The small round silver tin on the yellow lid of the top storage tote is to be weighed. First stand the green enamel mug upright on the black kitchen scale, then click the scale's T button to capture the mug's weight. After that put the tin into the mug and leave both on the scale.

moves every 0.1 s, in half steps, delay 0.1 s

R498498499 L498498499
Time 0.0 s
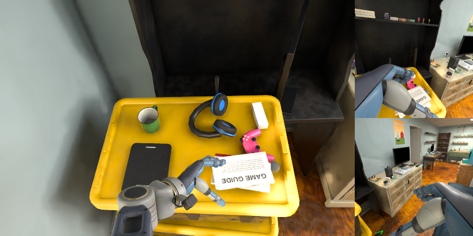C553 R556641187494565576599497511081t513490603i518589604m503590605r489590602e458584153 L509650314580559493490501400080t513510603i518411604m503411605r489410602e480582225

Lt500501500i500498500
Lt500507497i500492496m500495498r500498499
Lt500514493i500486492m500490494r500492496
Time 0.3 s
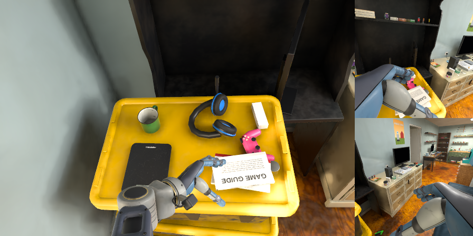C553 R556640186493565576599497511081t513490603i518589604m503590605r489590602e458584153 L509650314580559493490501400080t513511603i518411604m503410605r489410602e480582225

Lt499517489i500481487m500482488r500488493
Lt500515488i500485489m500487490r500482487
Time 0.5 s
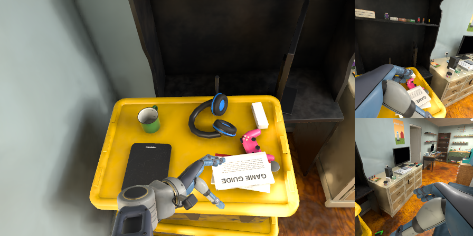C553 R556640186493565576599497511081t513490603i518589604m503590605r489590602e458584153 L509650314580559493490501400080t513519600i518404601m503404602r489405600e480582225

Lt499509492i500490491m500491493r500487490
Lt501504495m500494495
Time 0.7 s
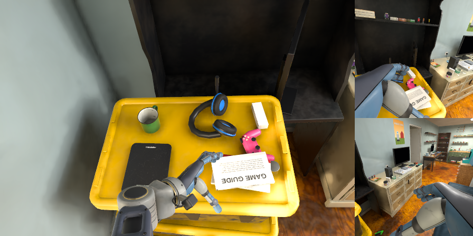C553 R556640186493565576599497511081t513490603i518589604m503590605r489590602e458584153 L509650314580559493490501400080t512529592i518393593m503394595r489395593e480582225

Lr500496497
hold
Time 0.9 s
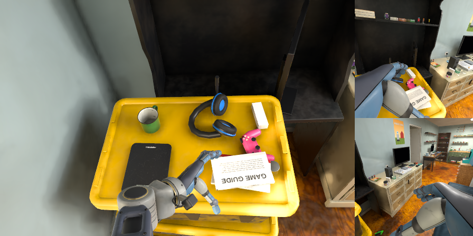C553 R556640186493565576599497511081t513490603i518589604m503590605r489590602e458584153 L509650314580559493490501400080t513531589i518390590m503390591r489390589e480582225

L493506510496496501500
L482514526491488502500
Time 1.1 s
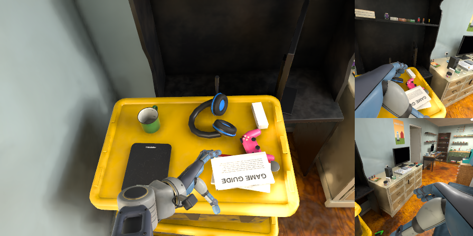C553 R556640186493565576599497511081t513490603i518589604m503590605r489590602e458584153 L509650314580559493491501400080t513531589i518390590m503390591r489389588e480582225

L472524546484480504500
L463536562479472506500t499500500i500501500m500501500r500501500
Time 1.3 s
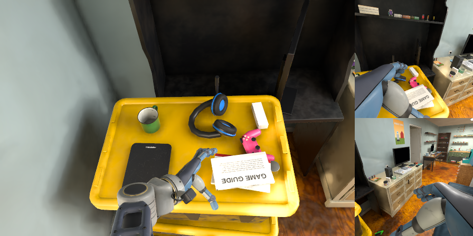C553 R556640186493565576599497511081t513490603i518589604m503590605r489590602e458584153 L507652318580560495496497400080t513531589i518390590m503389591r489389588e480582227

L455544574477468508500t499500501m500501501
L450548579475464507500
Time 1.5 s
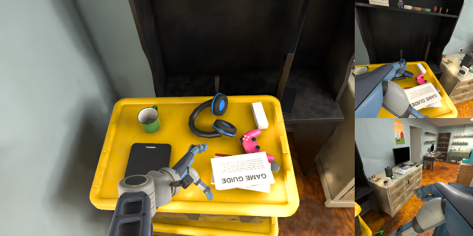C553 R556640186493565576599497511081t513490603i518589604m503590605r489590602e458584153 L502657325579561499507488401080t513531589i518390590m503390591r489389588e480582232

L448552578477460508500
L448552578479458506500r500500501
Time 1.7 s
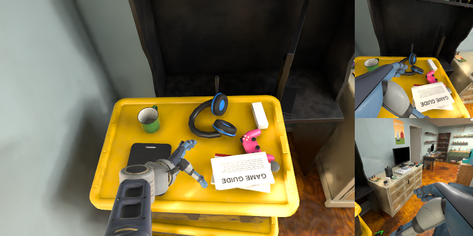C553 R556640187493565576599497511081t513490603i518589604m503590605r489590602e458584153 L495664336577564505525477406080t512531590i518391590m503390592r489390588e479583244

L446552576483460508500t500498501
L445554575485460510500t500499500r500501501
